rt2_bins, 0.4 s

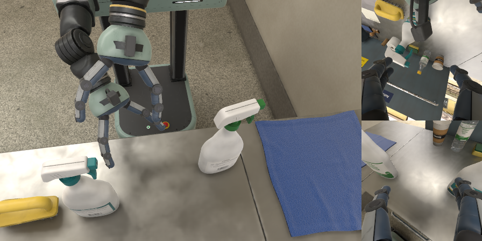R 683 -66 122, 67 40 -63, 53 -85 2, 126, tips 0 -75 146, 12 74 147, -12 74 146. L 703 -74 280, 68 -21 -70, -5 94 -33, 118, tips 0 68 145, 12 -67 146, -12 -67 146. Camera 970 -19 677, -51 10 -85, 15 99 3

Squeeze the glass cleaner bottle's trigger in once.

0 139 70 130 139 110 54 0 128 128 128 128 128 128 128 128 128 141 86 130 128 128 119 17 128 128 128 128 128 128 128 128 128
